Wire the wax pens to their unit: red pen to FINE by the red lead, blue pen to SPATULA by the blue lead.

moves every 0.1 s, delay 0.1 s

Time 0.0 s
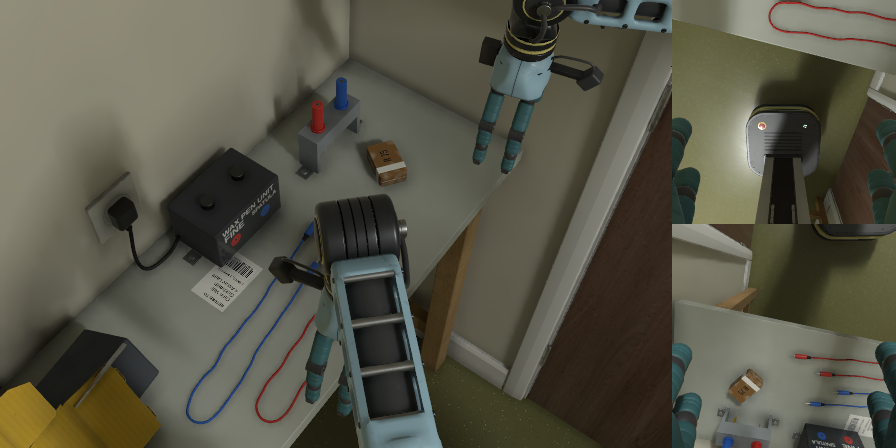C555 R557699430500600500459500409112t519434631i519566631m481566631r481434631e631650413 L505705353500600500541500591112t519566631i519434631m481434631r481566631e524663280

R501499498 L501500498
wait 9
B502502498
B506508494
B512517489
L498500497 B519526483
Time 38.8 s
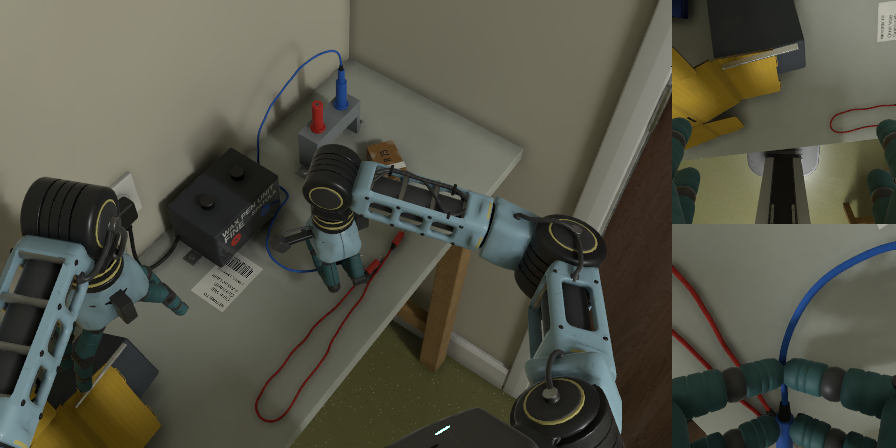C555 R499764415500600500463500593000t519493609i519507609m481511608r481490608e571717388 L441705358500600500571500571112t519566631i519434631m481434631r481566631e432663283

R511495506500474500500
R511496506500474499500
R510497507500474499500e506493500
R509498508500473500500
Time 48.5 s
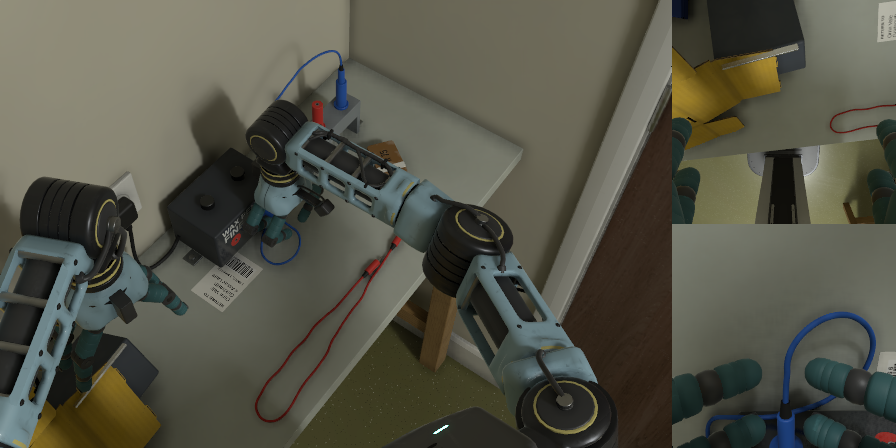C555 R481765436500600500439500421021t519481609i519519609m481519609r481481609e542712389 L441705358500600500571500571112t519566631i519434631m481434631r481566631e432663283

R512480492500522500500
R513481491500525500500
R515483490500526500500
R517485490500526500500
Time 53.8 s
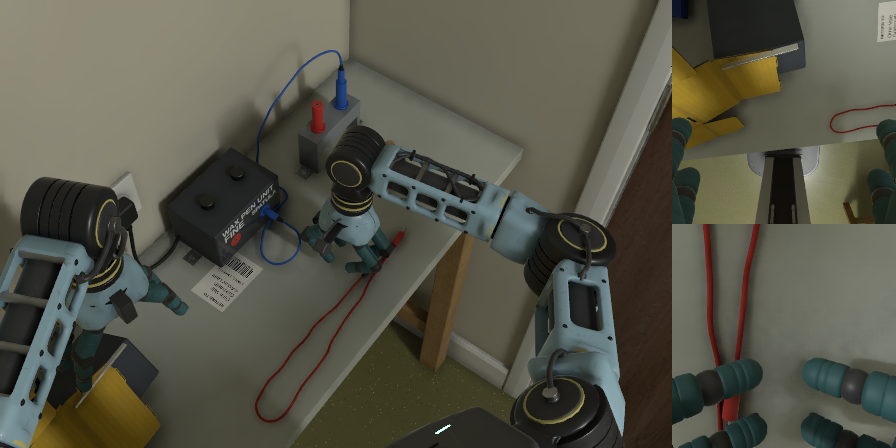C555 R504767422494599490414500550021t519481609i519518609m481518609r481482609e573716388 L441705358500600500571500571112t519566631i519434631m481434631r481566631e432663283

R505486505506500496500t500501500r500501500
R506488507506500497500
R507490508505500497500
R505493506504500498500
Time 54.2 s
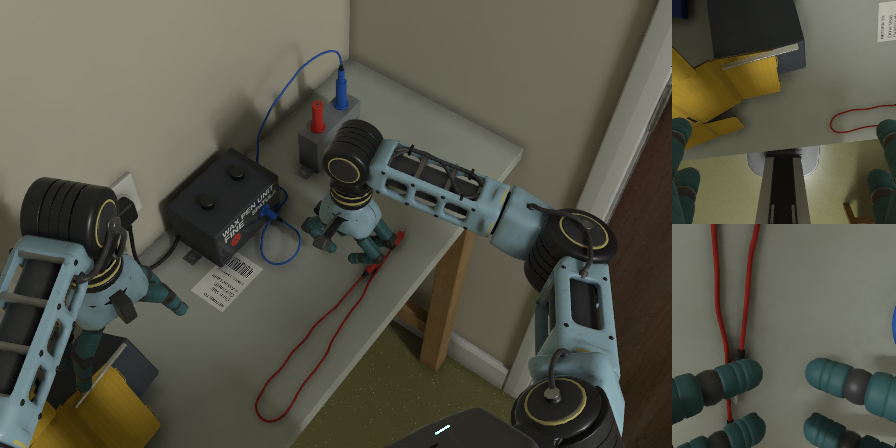C555 R505763423498600496414500550021t519481609i519519609m481519609r481481609e574714389 L441705358500600500571500571112t519566631i519434631m481434631r481566631e432663283

R503496503
hold
hold
hold
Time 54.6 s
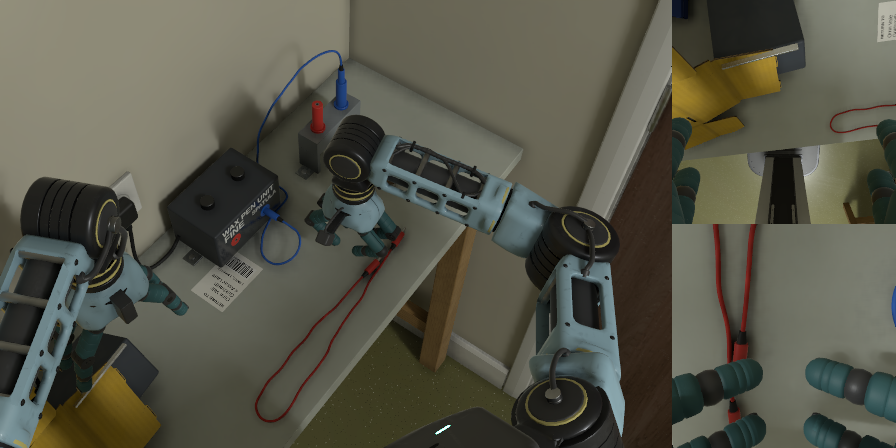C555 R507761426500600500414500550021t519481609i519519609m481519609r481482609e574714389 L441705358500600500571500571112t519566631i519434631m481434631r481566631e432663283

R500501491499502501500t500505500i500495500m500495500r500505500
R499502484498503501500
R498503478497505502500t500505500i500495500r500505500
R497504476496506503500t500505500i500495500m500495500r500505500
R498506476495507503500t500505500i500495500m500495500r500505500
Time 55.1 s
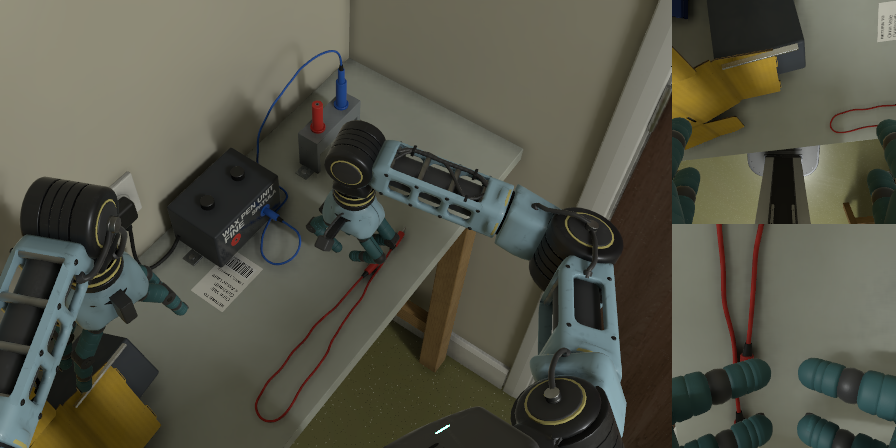C555 R507762422499600499415500552012t519486609i519515609m481515609r481486609e575714388 L441705358500600500571500571112t519566631i519434631m481434631r481566631e432663283

R498508476495507503500t500505500i500495500m500495500r500505500e508499498
R498510477495507503500t500505500i500495500m500495500r500505500
R498512479495507503500t500505500i500495500m500495500r500505500
R499515482495507504500i500495500m500495500r500504500
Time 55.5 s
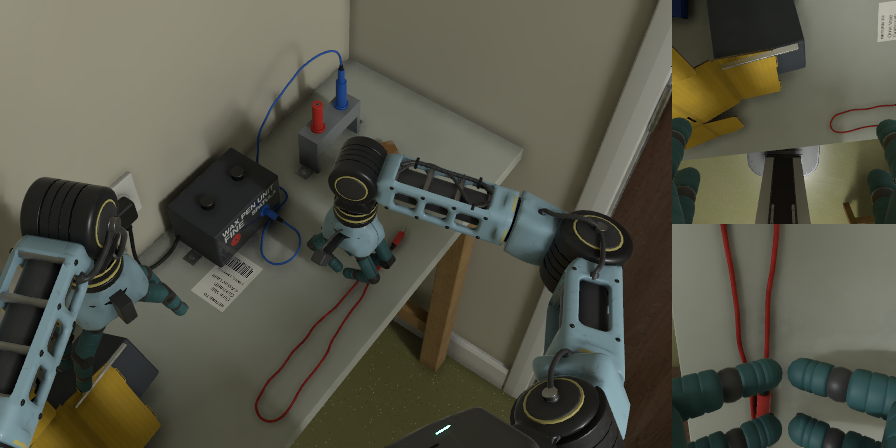C555 R506764415496600494419500559001t519492609i519509609m481509609r481492609e578714387 L441705358500600500571500571112t519566631i519434631m481434631r481566631e432663283

R499517485496506503500t500501499i500499499m500499499r500501499
R499518489t500502499i500497498m500498498r500503498
R499516494499502501500m500497498
R500513496t500502499
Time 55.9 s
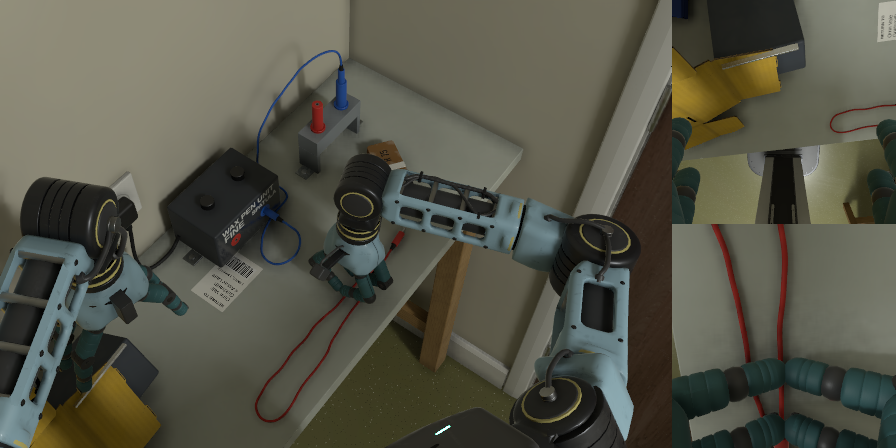C555 R505770410492599490423500564000t519494609i519507609m481507609r481494609e581715386 L441705358500600500571500571112t519566631i519434631m481434631r481566631e432663283

R500509498i500497498
R499505499500499500500m500498499
R497502500500497500500
R494500502500493500500t500503498i500495497m500496497r500505497
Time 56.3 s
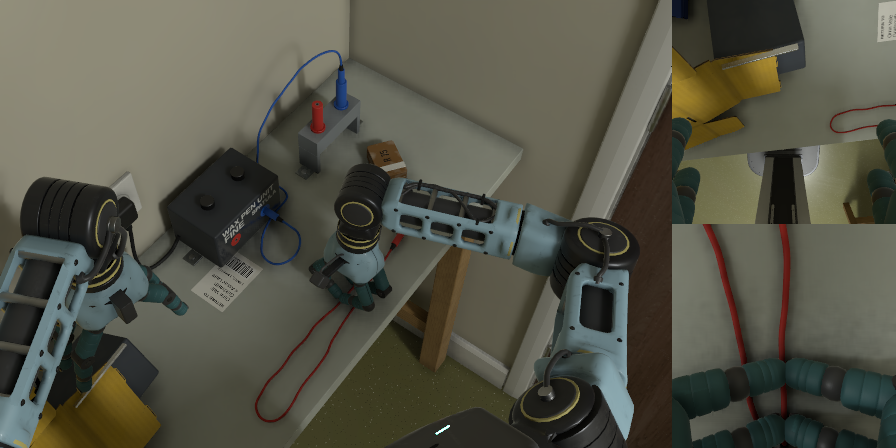C555 R505773409492599489424500564000t519495609i519507609m481507609r481494609e581716386 L441705358500600500571500571112t519566631i519434631m481434631r481566631e432663283

R492499504500490500500t500504497i500493495m500494496r500507496
R489499506500487500500
R487499507500485500500t500504497m500494496r500506496
R486499507500484501500
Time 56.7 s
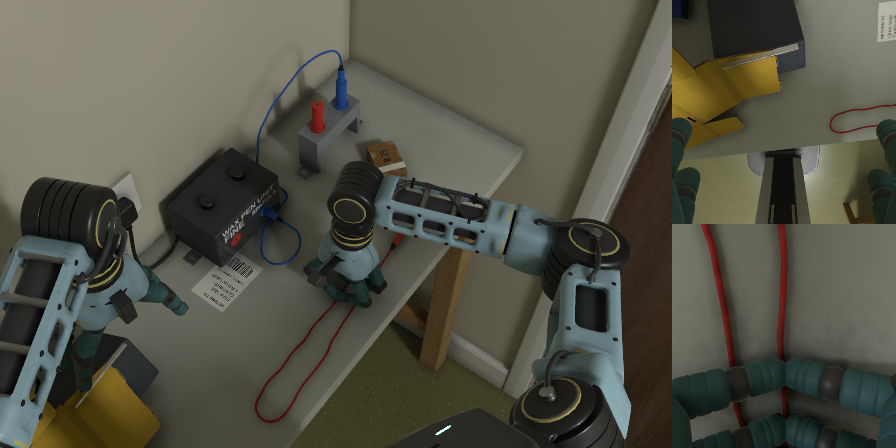C555 R503774410492599488419501559000t519495609i519506609m481507609r481495609e577717387 L441705358500600500571500571112t519566631i519434631m481434631r481566631e432663283

R487499507501485500500
R489499506501487500500
R491499504501490500500
R495494503t500500498i500498497m500498497r500501497
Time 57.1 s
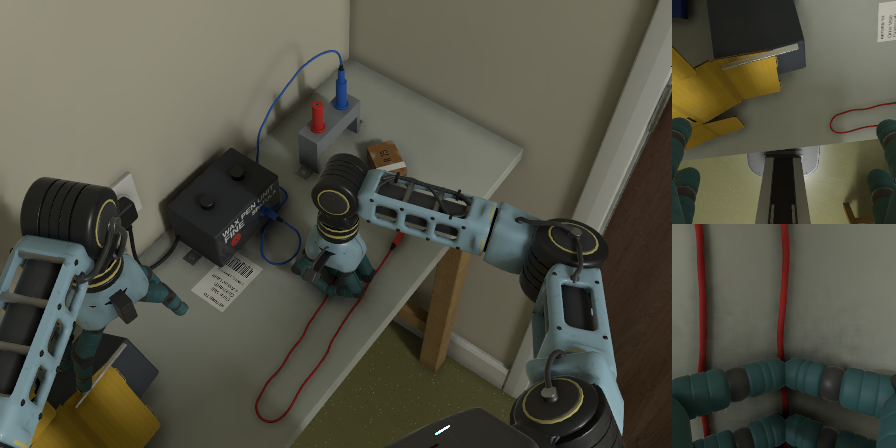C555 R499774413494599487410500543000t519495609i519506609m481506609r481495609e571719388 L441705358500600500571500571112t519566631i519434631m481434631r481566631e432663283

R499488502t500492500i500506499m500506499r500493499
R502481503502504500500t500487500i500511500m500511500r500487500
R505477505503510499500t500488501i500511501m500512501r500488501
R508477509504516498500t500493501m500510501
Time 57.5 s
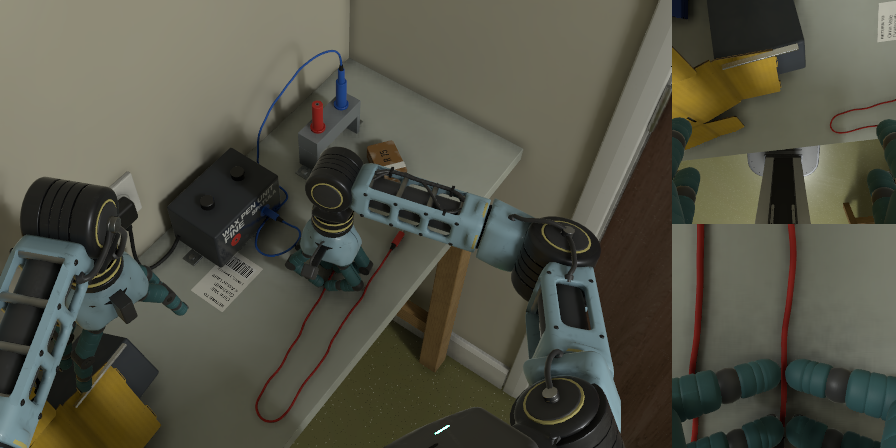C555 R498771415495599488408500539006t519488608i519511608m481511608r481490608e570718388 L441705358500600500571500571112t519566631i519434631m481434631r481566631e432663283

R511479512505520497500m500507501
R513483514506522496500m500503500
R515486516506523495500m500499500
R515488517506521495500
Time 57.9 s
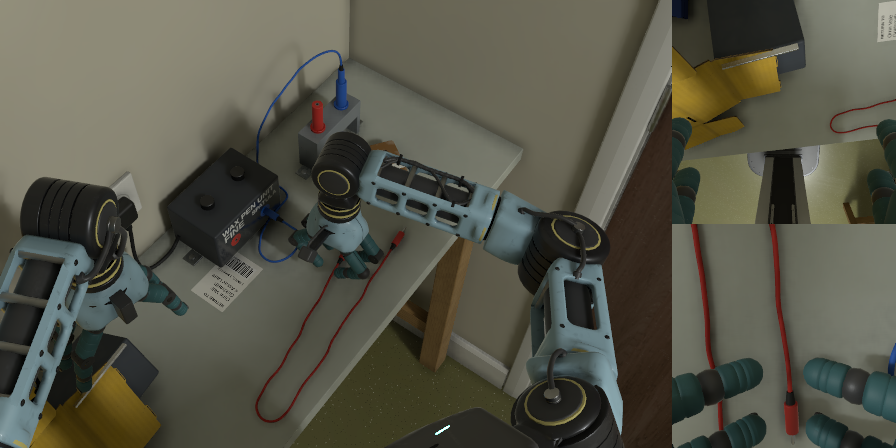C555 R501764418496600493417500556021t519482609i519518609m481521609r481482609e572716389 L441705358500600500571500571112t519566631i519434631m481434631r481566631e432663283

R515491517505518496500
R511494513503512497500
hold
R503498502
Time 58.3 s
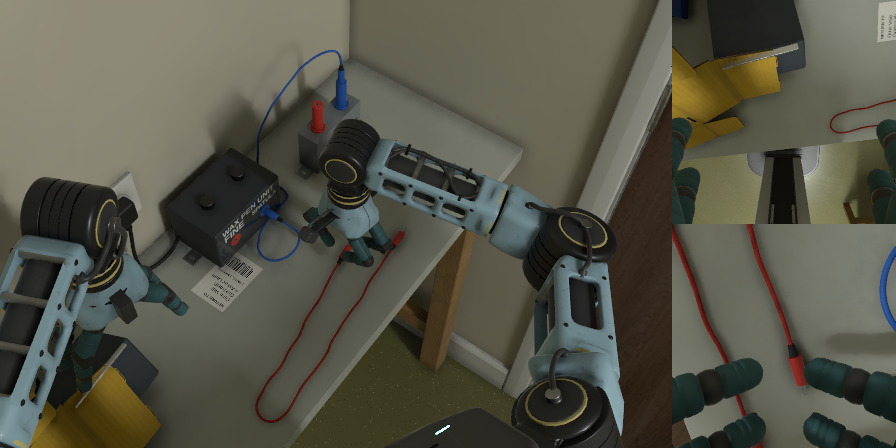C555 R505761424499600499430500572021t519481609i519518609m481519609r481481609e573714389 L441705358500600500571500571112t519566631i519434631m481434631r481566631e432663283

hold
hold
R496505497500495500500
R493511496500490500500
R490516494500484500500
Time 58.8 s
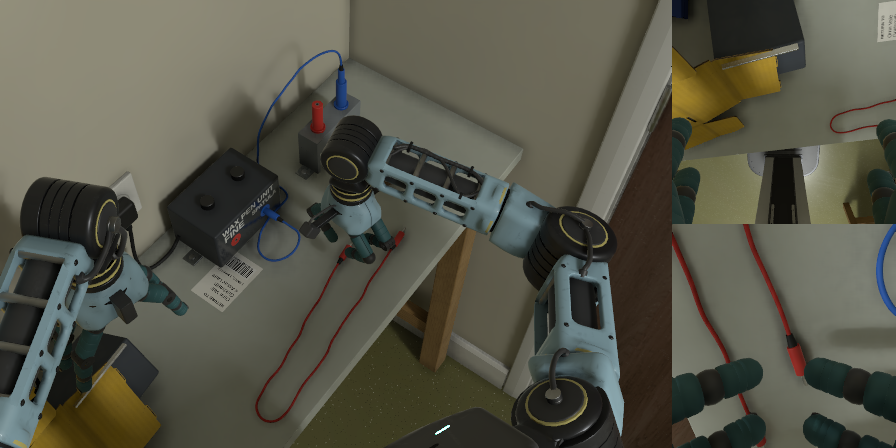C555 R506761425500600500431500573021t519481609i519518609m481519609r481481609e573714389 L441705358500600500571500571112t519566631i519434631m481434631r481566631e432663283

R490518493501480500500
R491519492501479500500
R493519492501481500500
R495517493500487500500
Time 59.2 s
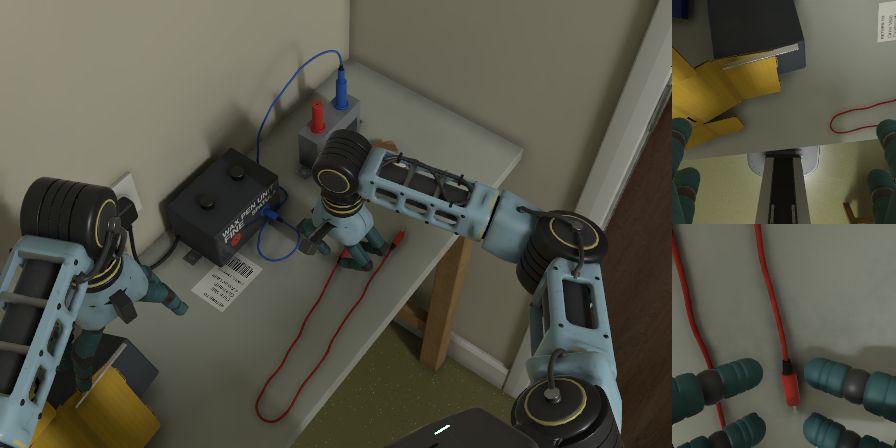C555 R503767423500600500419500558021t519481609i519518609m481519609r481481609e571716389 L441705358500600500571500571112t519566631i519434631m481434631r481566631e432663283

R497516495
R498515496
R499513498
R500509498
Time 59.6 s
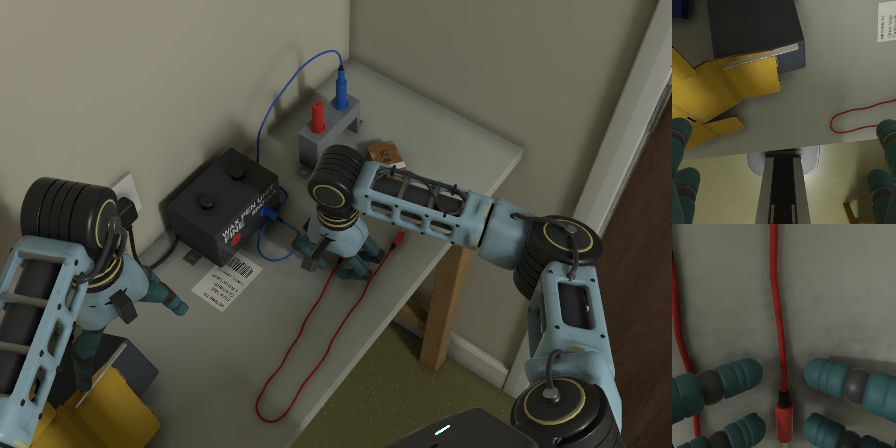C555 R501773422501600500413501549021t519481609i519518609m481519609r481481609e570718388 L441705358500600500571500571112t519566631i519434631m481434631r481566631e432663283

hold
hold
Rt500505500i500495500m500495500r500505500
hold
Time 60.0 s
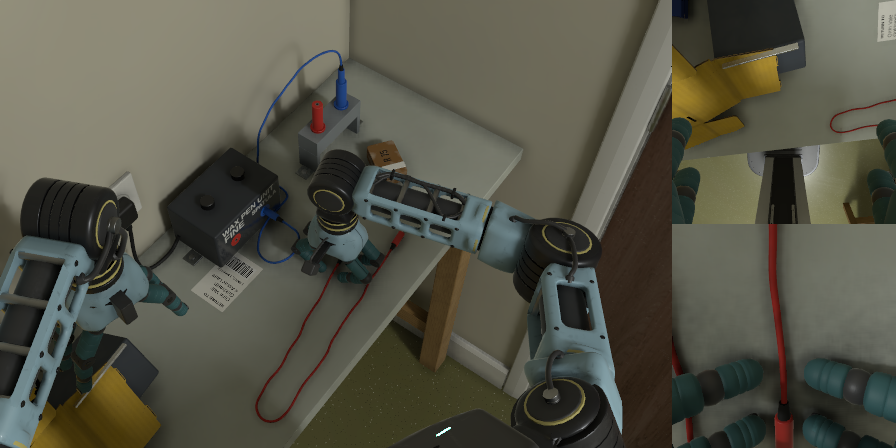C555 R501774422500600500413500549020t519482609i519518609m481518609r481482609e570719388 L441705358500600500571500571112t519566631i519434631m481434631r481566631e432663283

hold
Rt500504501i500496501m500496501r500504501
Rt500504501i500496501m500496501r500504501
Rt500504501i500496501m500496501r500504501
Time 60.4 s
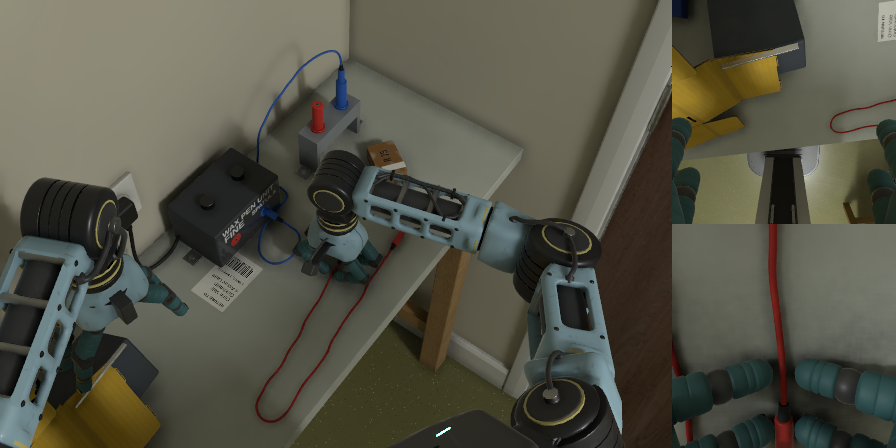C555 R501774422500600500413500549010t519487608i519513608m481513608r481487608e570719388 L441705358500600500571500571112t519566631i519434631m481434631r481566631e432663283

Rt500504501i500496501m500501501r500499501
Rt500505500i500495500
Rt500505500i500495500
Rt500505500i500495500
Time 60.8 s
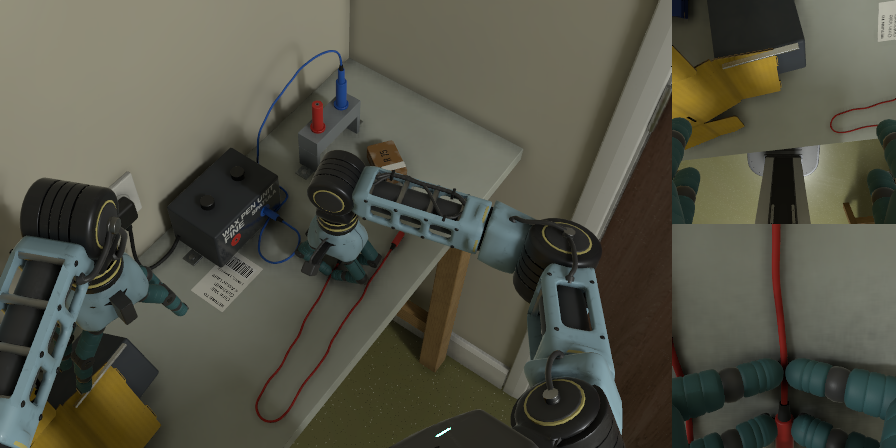C555 R501774422500600500413500549000t519493609i519508609m481512609r481488609e570719388 L441705358500600500571500571112t519566631i519434631m481434631r481566631e432663283

Rt500503500
Rt500501499i500498499m500497499r500503499
Rt500503497i500495496m500494497r500506497
Rt500504497i500493495m500492496r500508496
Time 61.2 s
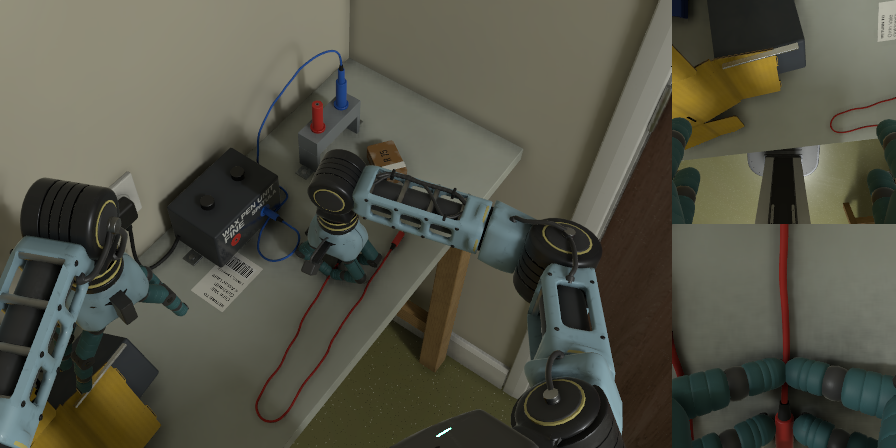C555 R501774422500600500413500549000t519494610i519508610m481513609r481488609e570719388 L441705358500600500571500571112t519566631i519434631m481434631r481566631e432663283

R501501499m500494496
R501496499t500504497
R501489499
R500479499
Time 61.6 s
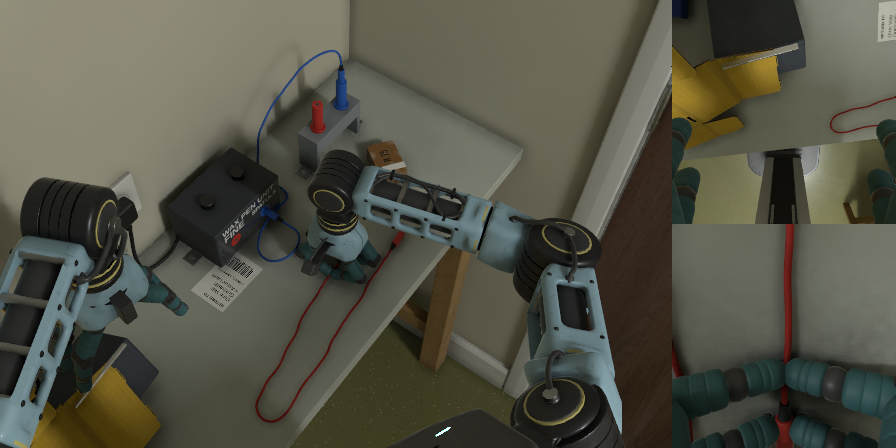C555 R501774422500600500413500549000t519494609i519507609m481511608r481490608e570719388 L441705358500600500571500571112t519566631i519434631m481434631r481566631e432663283

R500471499i500494496m500495497r500505497e500489503
R500475498t500503499i500496498m500497499r500503498
hold
Rt500503498i500495497m500496497
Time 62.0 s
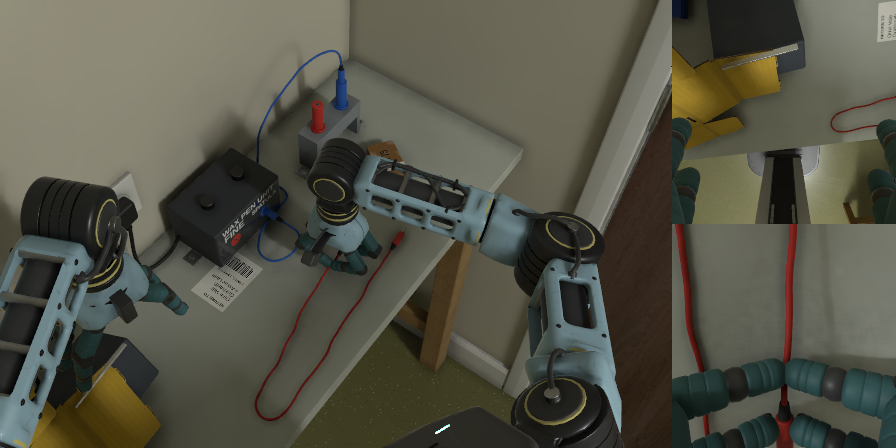C555 R501768422500600500413500549000t519494609i519507609m481511609r481490609e570716389 L441705358500600500571500571112t519566631i519434631m481434631r481566631e432663283

Rt500504497i500494496m500495496r500505497
Ri500493496m500494496
Ri500493495r500506496
R500498498500499500500
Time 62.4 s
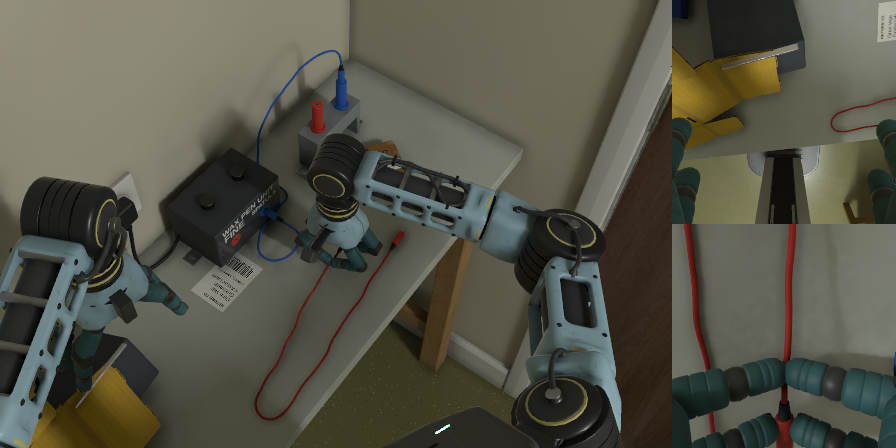C555 R501766422500600500413501549000t519494609i519508609m481511609r481489609e570715389 L441705358500600500571500571112t519566631i519434631m481434631r481566631e432663283

R499494498500495500500i500495497m500496498r500504498
R497488497500489501500t500503498
R495485496500483501500
R493483495500479500500
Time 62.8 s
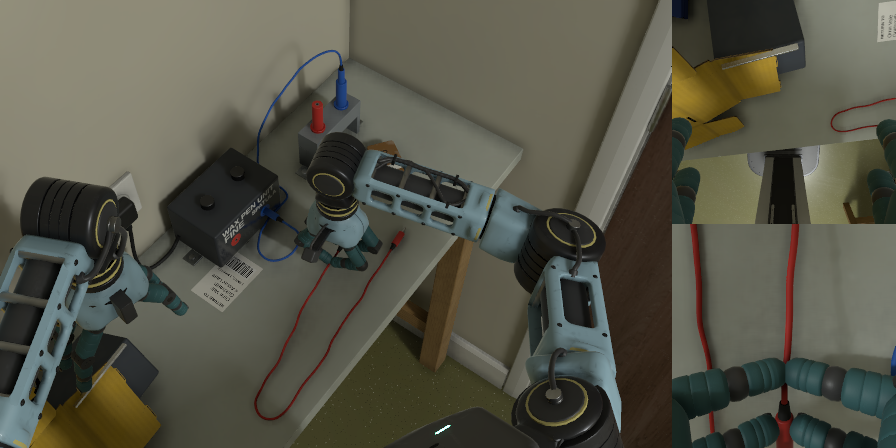C555 R501766422500600500411501547000t519494609i519507609m481511609r481489609e570715389 L441705358500600500571500571112t519566631i519434631m481434631r481566631e432663283

R491485493500476500500
R489487492500475500500
R487490492500475500500
R486493491500475500500
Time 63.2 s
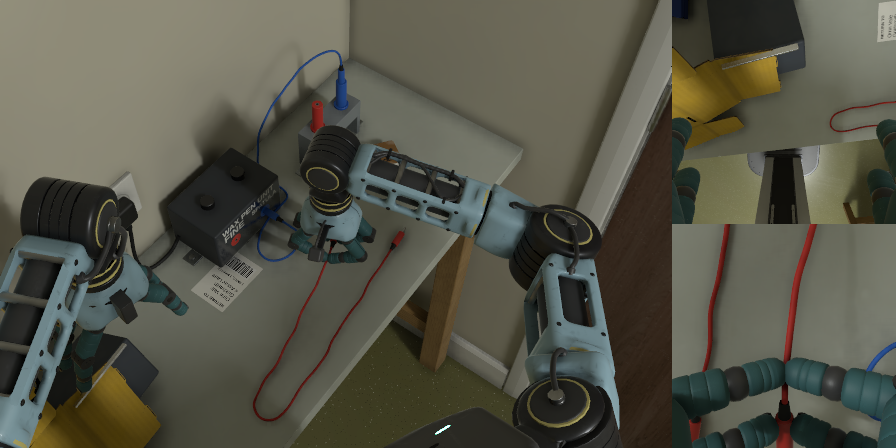C555 R498760420500600500402500522000t519494609i519507609m481511609r481489609e568714390 L441705358500600500571500571112t519566631i519434631m481434631r481566631e432663283

R484496491500475500500
R483498491501475500500
R483500491501475500500
R484502491500475500500
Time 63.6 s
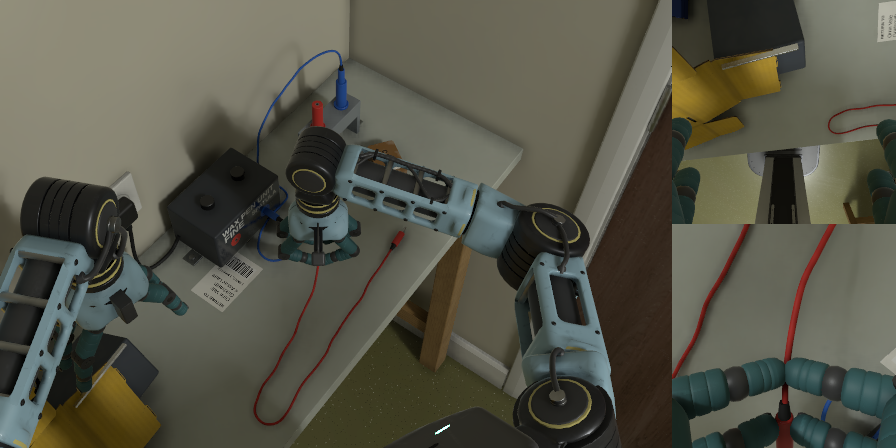C555 R494759418500600500400500495000t519494609i519507609m481511609r481489609e564714390 L441705358500600500571500571112t519566631i519434631m481434631r481566631e432663283

R484504493500475500500
R484506494500475500500
R484507496500475501500
R484507496500475501500
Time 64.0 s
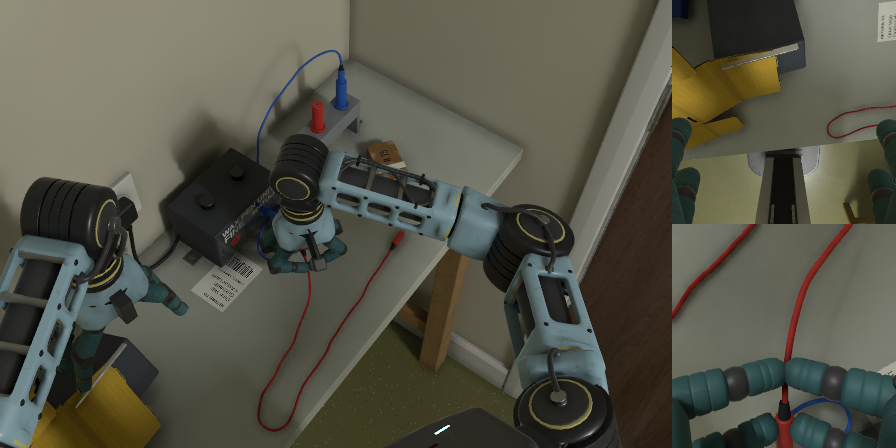C555 R489760416500600500405500468000t519494609i519507609m481511609r481489609e560715390 L441705358500600500571500571112t519566631i519434631m481434631r481566631e432663283

R484508498500475501500
R484508499501475500500
R485508501501475500500
R485507502501476500500
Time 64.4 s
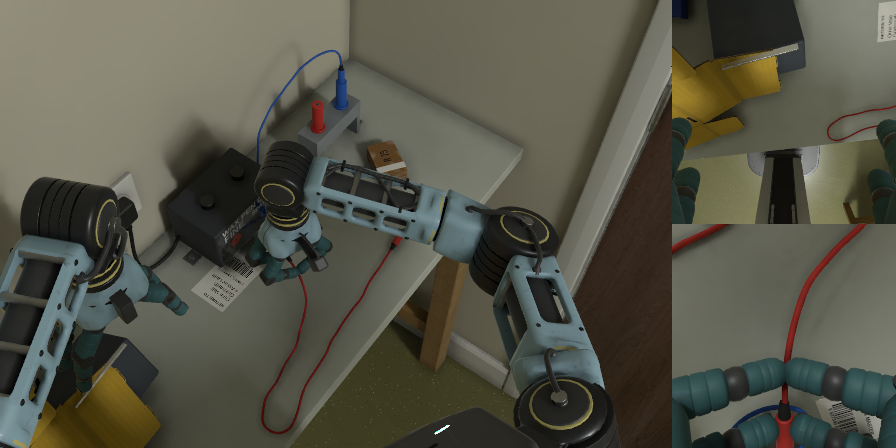C555 R483763415500600499418499443000t519494609i519507609m481511609r481489609e555716390 L441705358500600500571500571112t519566631i519434631m481434631r481566631e432663283

R485507504500478500500
R485506505500481500500
R485504507500487500500
R486503507
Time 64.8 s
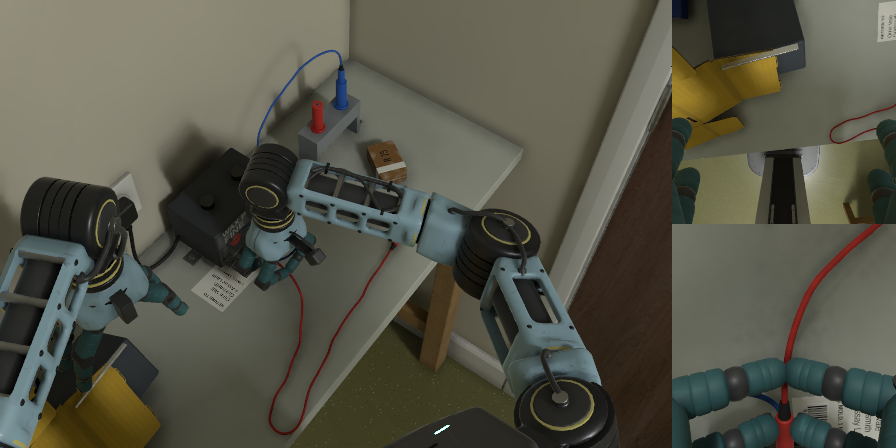C555 R479765417500600499435500424000t519494609i519507609m481511609r481489609e550716389 L441705358500600500571500571112t519566631i519434631m481434631r481566631e432663283

R490501505501497500500
hold
hold
hold
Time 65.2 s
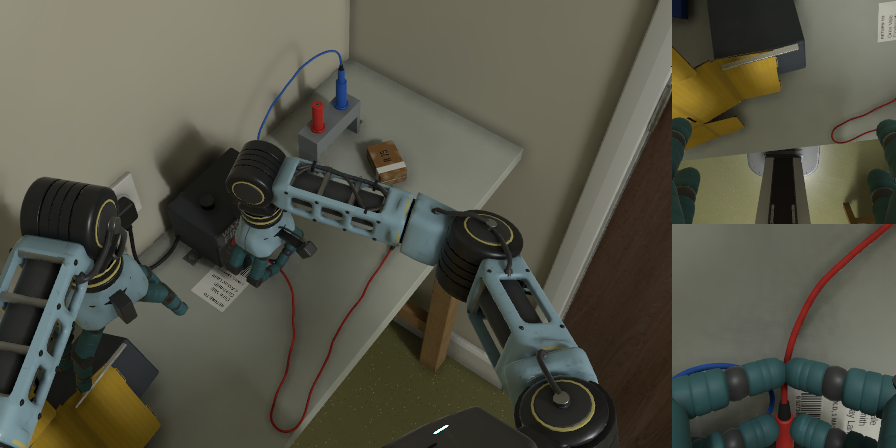C555 R475766419500600499440500420000t519494609i519507609m481511609r481489609e545715389 L441705358500600500571500571112t519566631i519434631m481434631r481566631e432663283

hold
R497500501501500501500
R495500503502500502500
R493500505
R493499504
